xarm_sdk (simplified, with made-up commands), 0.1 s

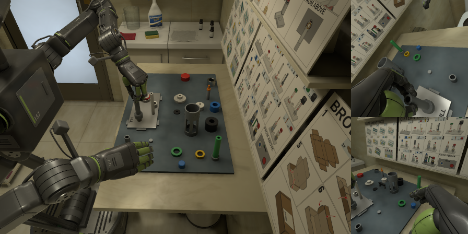R 439 -218 181, -7 64 -76, 94 30 16, 96, tips 15 -12 123, 21 106 124, 4 106 125, -13 107 122, -28 104 102. L 413 87 139, -1 1 -100, -83 56 1, 11, tips 13 -32 124, 24 -58 125, 6 -59 126, -10 -41 57, -21 -41 52. Base. Camera 585 -615 674, -2 74 -67, 100 2 0
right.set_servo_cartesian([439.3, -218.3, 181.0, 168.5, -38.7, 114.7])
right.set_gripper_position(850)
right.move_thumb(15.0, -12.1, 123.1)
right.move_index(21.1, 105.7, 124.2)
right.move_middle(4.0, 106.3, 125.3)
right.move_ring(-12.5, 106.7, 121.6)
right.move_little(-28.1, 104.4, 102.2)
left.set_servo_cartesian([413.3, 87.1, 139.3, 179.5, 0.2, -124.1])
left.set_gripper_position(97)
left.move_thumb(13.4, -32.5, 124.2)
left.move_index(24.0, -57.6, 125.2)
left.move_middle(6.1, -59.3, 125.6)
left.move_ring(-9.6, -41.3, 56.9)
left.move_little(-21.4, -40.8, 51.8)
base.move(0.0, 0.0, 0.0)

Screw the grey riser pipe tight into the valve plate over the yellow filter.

right.set_servo_cartesian([439.6, -218.4, 181.1, 168.5, -38.8, 114.7])
right.move_thumb(14.9, -12.0, 123.1)
left.set_servo_cartesian([413.8, 87.4, 138.4, 179.4, 0.2, -145.1])
left.set_gripper_position(0)
left.move_thumb(14.4, -43.5, 121.2)
left.move_index(22.9, -52.5, 123.6)
left.move_middle(5.7, -53.7, 123.7)
left.move_ring(-10.5, -42.3, 55.9)
left.move_little(-21.4, -41.8, 50.8)
base.move(-0.1, -0.1, 0.0)
